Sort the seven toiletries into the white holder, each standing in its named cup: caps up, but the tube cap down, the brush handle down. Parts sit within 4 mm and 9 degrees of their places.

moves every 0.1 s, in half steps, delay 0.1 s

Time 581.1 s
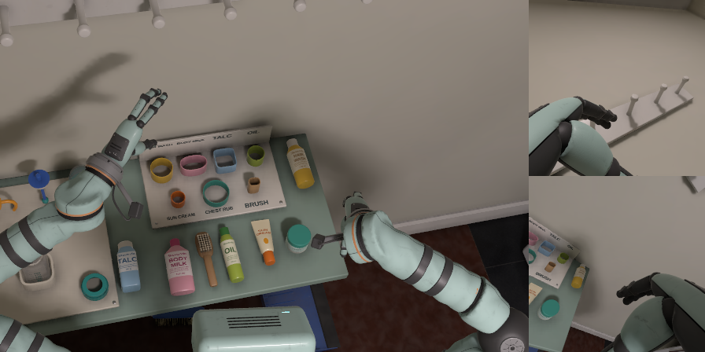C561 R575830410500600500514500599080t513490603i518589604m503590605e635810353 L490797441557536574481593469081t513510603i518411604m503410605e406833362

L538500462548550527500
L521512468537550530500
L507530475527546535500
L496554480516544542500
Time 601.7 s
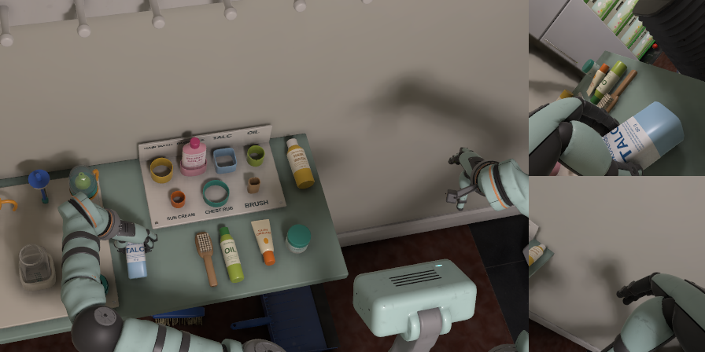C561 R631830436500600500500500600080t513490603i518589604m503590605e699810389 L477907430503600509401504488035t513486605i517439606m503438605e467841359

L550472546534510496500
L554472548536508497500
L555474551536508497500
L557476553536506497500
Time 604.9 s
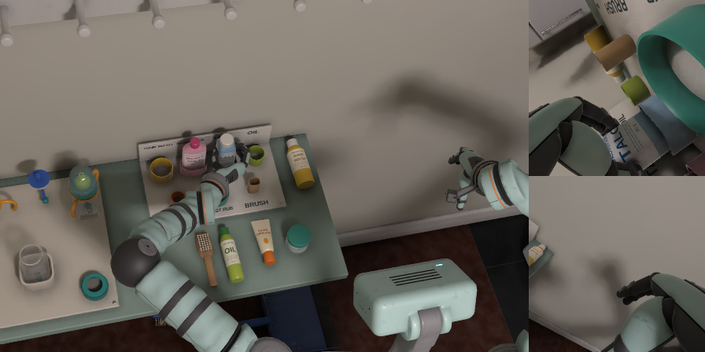C561 R631830436500600500500500600080t513490603i518589604m503590605e699810389 L524903490479528593403501477035t513486605i517439606m504438605e481844394

hold
hold
L501498496t502483497i500511498m500505499
L502500499t500494499i500504499m500502499
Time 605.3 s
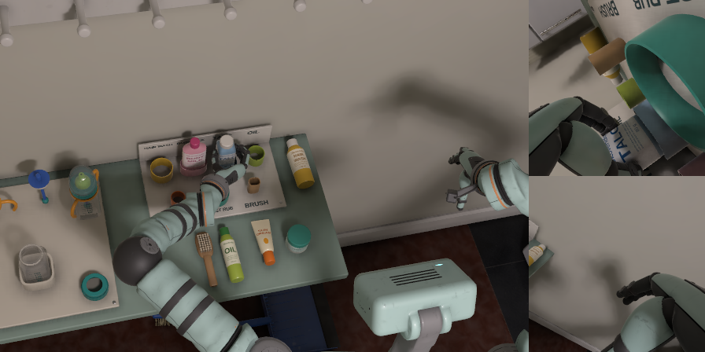C561 R631830436500600500500500600080t513490603i518589604m503590605e699810389 L523905490478528593403501477035t513486605i517439606m504438605e481845394

L502500499t500501500i500499500m500499500
Lt500501500i500499500m500499500
Lt501501500i500498500m500498500
L501496496498502500500t501501500i500498500m500498500
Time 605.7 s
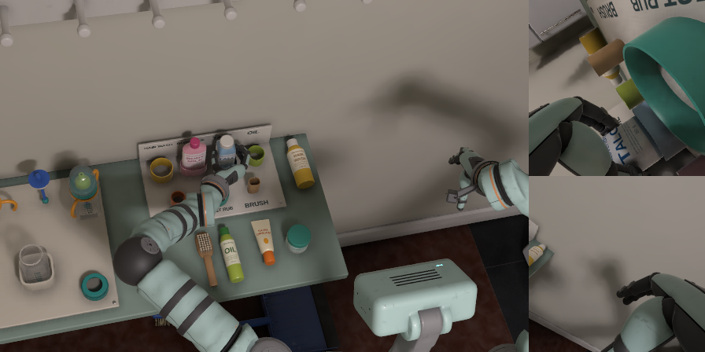C561 R631830436500600500500500600080t513490603i518589604m503590605e699810389 L524905490478528593403501477039t512488605i517437606m504437605e481845395

L504488483492502498500t501505500i500493500m500494500
L508482469484500496500t501508500i500490500m500491500
L513482464475502494500t500506500i500492500m500493500
L520484468469506490500t500503500
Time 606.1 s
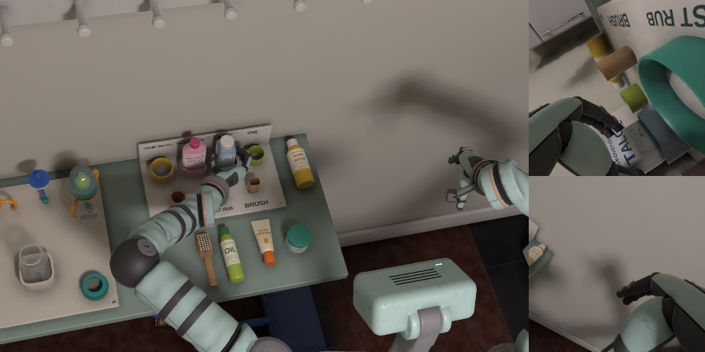C561 R631830437500600500500500600080t513490603i518589604m503590605e699810389 L524904487480534592403501478049t513492605i517431606m504431605e480843392

L529486476467508490500
L535490484466508489500t500499500
L541490494466508489500
L547490503466508489500
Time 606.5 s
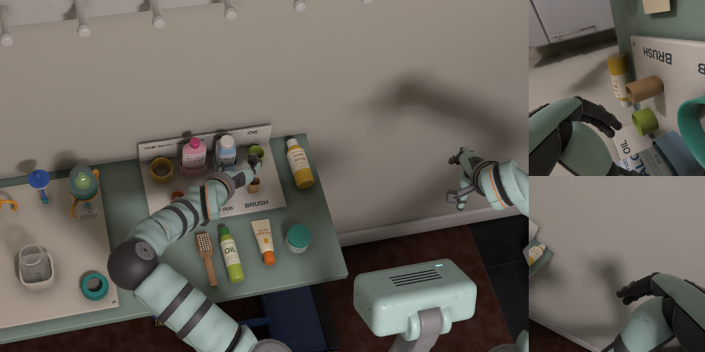C561 R631830436500600500500500600080t513490603i518589604m503590605e699810389 L531903481489560579402504483055t513495605i518427606m504428605e480838391

L551492509465508491500
L554494514465504493500
L557494520467500494500e549498553
L558494525466498496500e558502558
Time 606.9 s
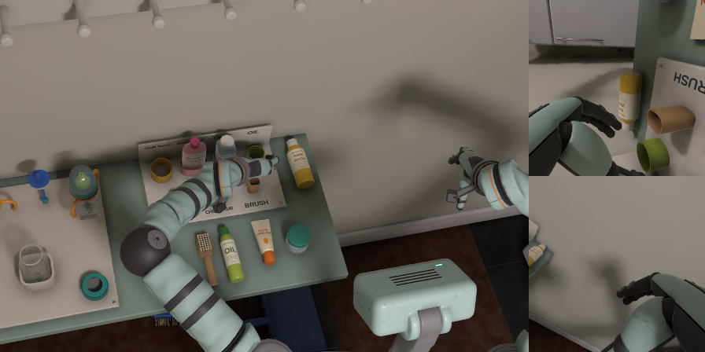C561 R631830436500600500500500600080t513490603i518589604m503590605e699810389 L541903483496577563401506485055t513494605i518427606m504427605e486837397

L557498529466496498500e568502558
L556496531466494498500e574504558
L555496528466492498500e577512554
L551500527465490500500
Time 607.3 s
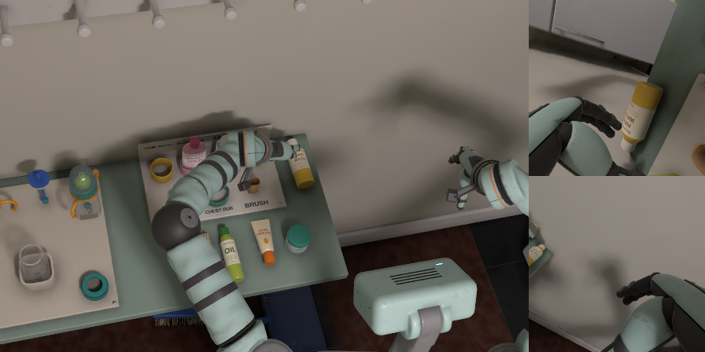C561 R631830437500600500500500600080t513490603i518589604m503590605e699809389 L553903489497591541402505481055t513494605i518427606m504427605e500836409

L545498528466490498500
L539498524468492496500
L530498520474494496500
L523496514481498495500
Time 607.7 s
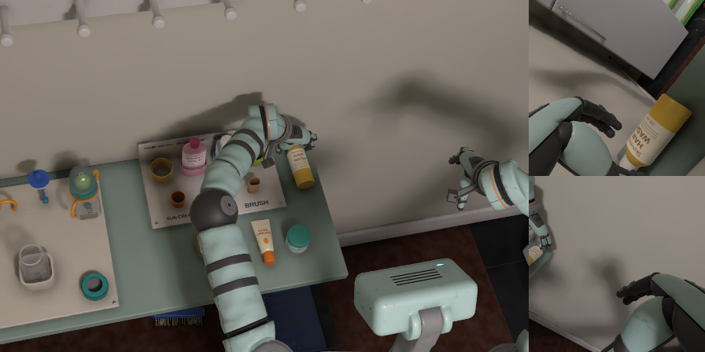C561 R632830436500600500500500600080t513490603i518589604m503590605e699810389 L563904495497599514403500474055t513494605i518427606m504427605e517841419

L513496505490500498500
hold
hold
hold
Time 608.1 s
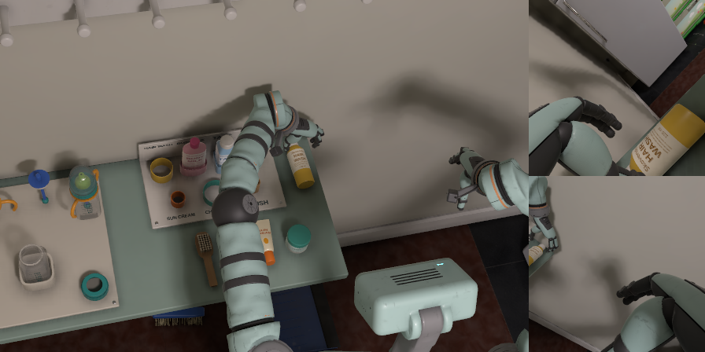C561 R632830436500600500500500600080t513490603i518589604m503590605e699810389 L567904497498600505404500473055t513494605i518427606m504427605e525845422

hold
hold
L497496495
hold
hold
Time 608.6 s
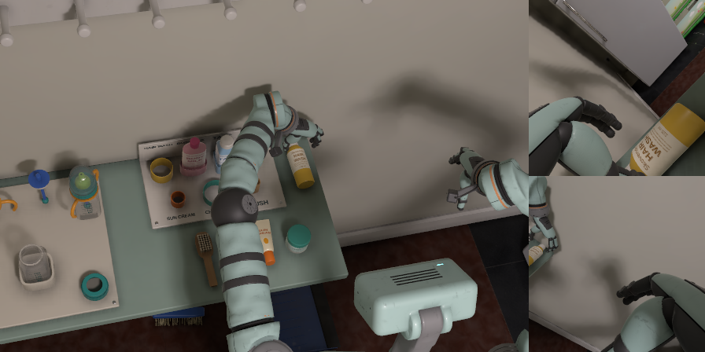C561 R632830436500600500500500600080t513490603i518589604m503590605e699810389 L566904497498600505404500473055t513494605i518427606m504427605e524845422

hold
L499512496
L499528496
L499538496
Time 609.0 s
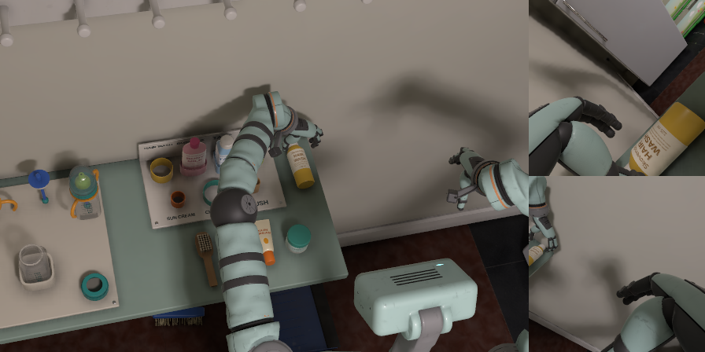C561 R632830436500600500500500600080t513490603i518589604m503590605e699810389 L566905497498600505404500473055t513494605i518427606m504427605e524846422

L499540498500498500500
L499534498
L501526496
L501514496
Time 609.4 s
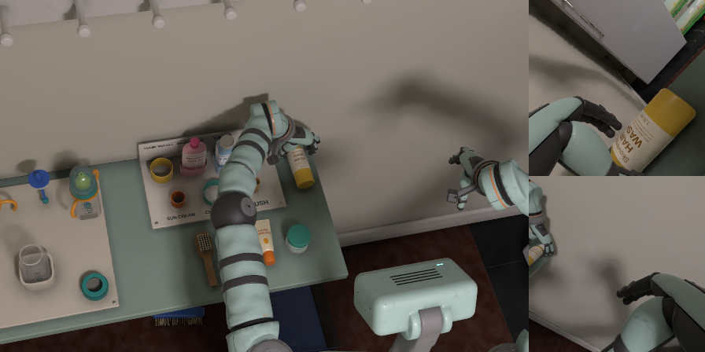C561 R632830436500600500500500600080t513490603i518589604m503590605e699810389 L566914497498600505404500472055t513494605i518427606m504427605e525851423

L499506496
hold
hold
hold
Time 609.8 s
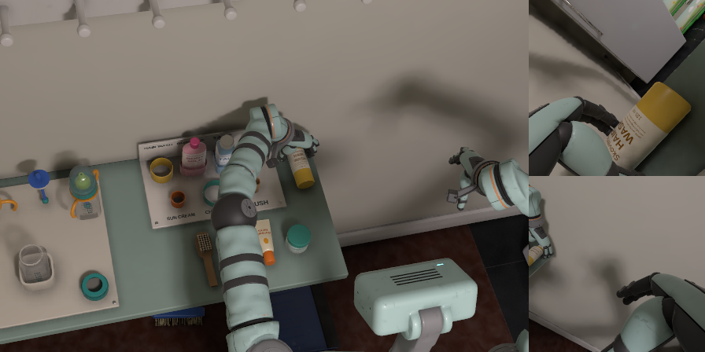C561 R632830436500600500500500600080t513490603i518589604m503590605e699810389 L566916497498600505404500472055t513494605i518427606m504427605e525853423

Lt500495500i500503500m500505500
hold
Lm500505500
Lt500496500i500503500m500505500
Lt500496500i500503500m500505500
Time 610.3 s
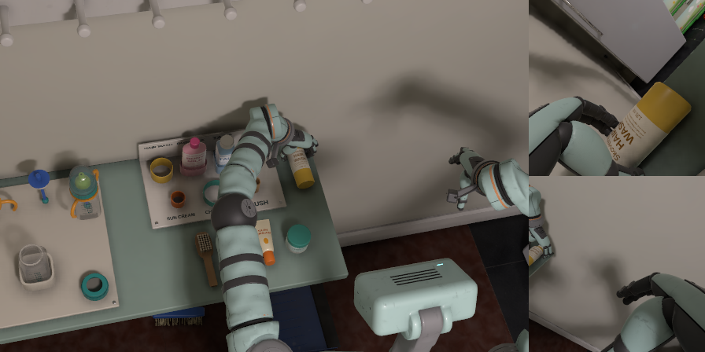C561 R632830436500600500500500600080t513490603i518589604m503590605e699810389 L566916497498600505404500472046t513490605i517429606m504432605e525853423

Lt500496500i500504500m500505500
Lt500496500i500504500m500502500
Lt500501500i500505500m500499500
Li500505500m500499500
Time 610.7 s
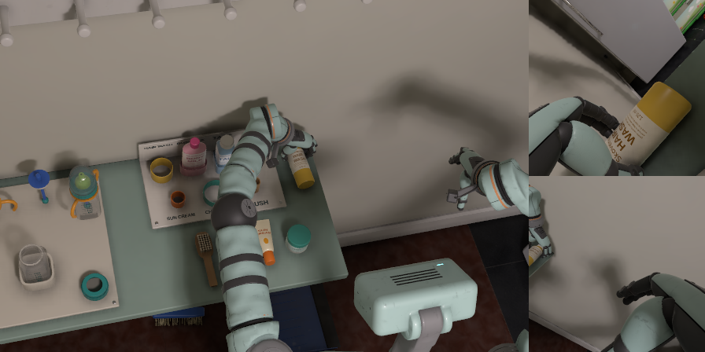C561 R632830436500600500500500600080t513490603i518589604m503590605e699810389 L566916497498600505404500472040t513487605i517434606m504435606e525853423

hold
Lt500491499i500505499m500504499
Lt501481497i500509498m500507499
Lt502475495i500513497m500508498
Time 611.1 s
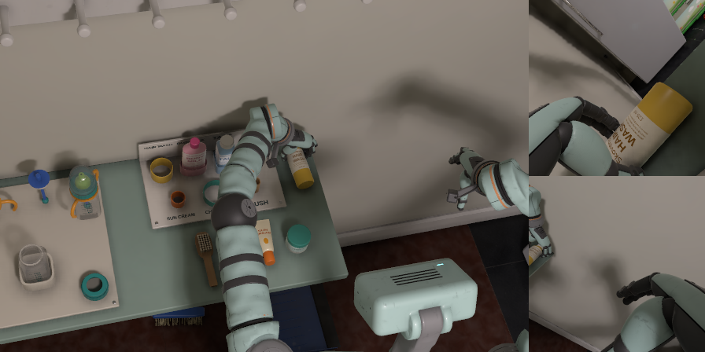C561 R632830436500600500500500600080t513490603i518589604m503590605e699810389 L566916497498600505404500472039t513488605i517437606m504436605e525853423

hold
L501490494504502501500t502477495i500515497m500509498
L500480494512502501500
L495470488522504501500
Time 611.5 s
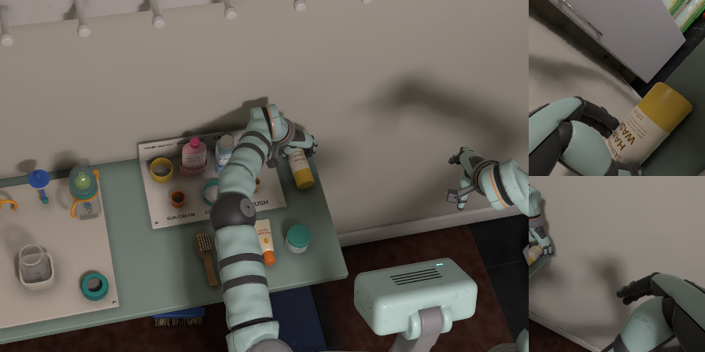C561 R632830436500600500500500600080t513490603i518589604m503590605e699810389 L566915497498600508404500473036t513486605i518437605m503437605e525852423

L484462480528508503500
L474454471532510502500
L468452463533512498500
L459454459532516498500
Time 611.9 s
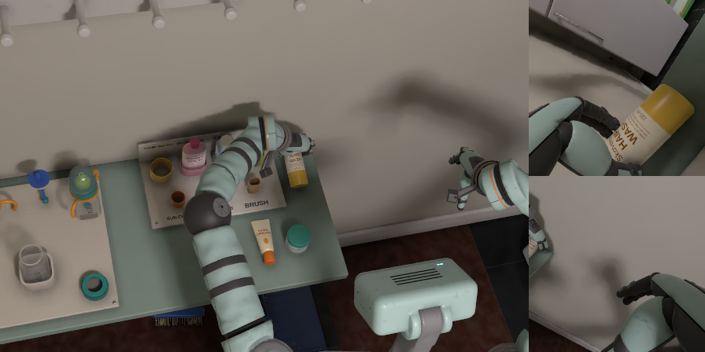C561 R632830436500600500500500600080t513490603i518589604m503590605e699810389 L561906493498594533402505481036t513486605i518437606m503437605e507840415

L451456457532516498500
L445458455532514496500
L437460453532514494500
L431464456532512496500
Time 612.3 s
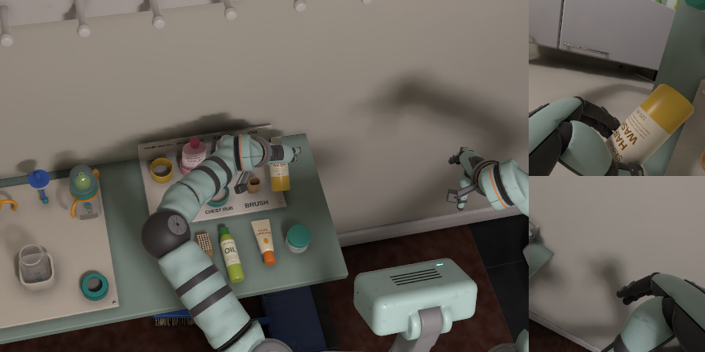C561 R632830436500600500500500600080t513490603i518589604m503590605e699810389 L551898485505585553401511492036t513486605i518437606m503437605e493838405

L426468459532510496500
L423474462534508496500
L418480467536504497500
L416484473533500498500
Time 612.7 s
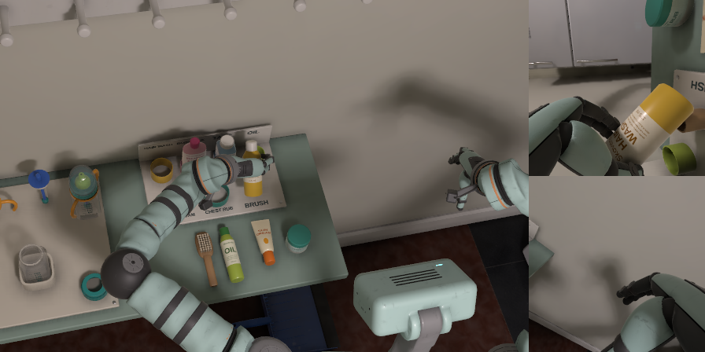C561 R631830436500600500500500600080t513490603i518589604m503590605e699810389 L535892477511568573401514502036t513486605i518438606m503437605e476843387

L415486477534496502500
L418488484534494504500
L419492488533490506500
L419496492533488506500
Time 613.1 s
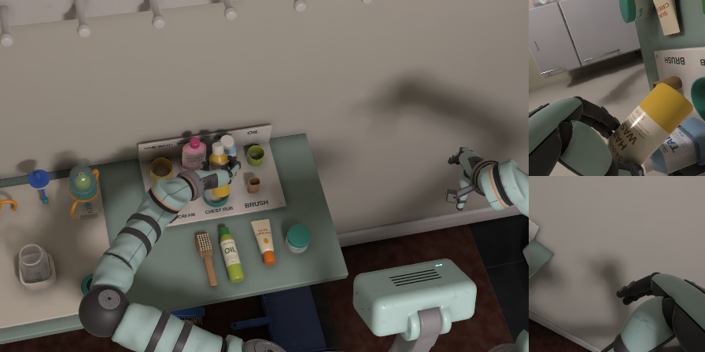C561 R631830436500600500500500600080t513490603i518589604m503590605e699810389 L514889473506545589401511501036t513486605i518438606m503437605e467850368

L424498500533488508500e489520468
L428502507534488511500
L433502512534488511500
L440504516534488511500
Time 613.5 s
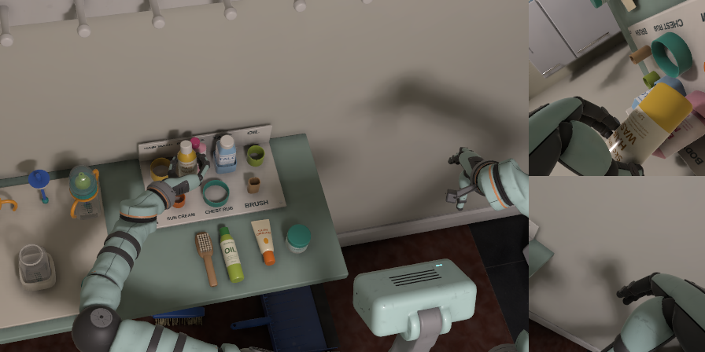C561 R631830436500600500500500600080t513490603i518589604m503590605e699810389 L499889475497524597400506495036t513486605i518438606m503437605e465854364

L448504520534490511500
L458504518531494510500
L469504517525498508500
L481502512517500504500
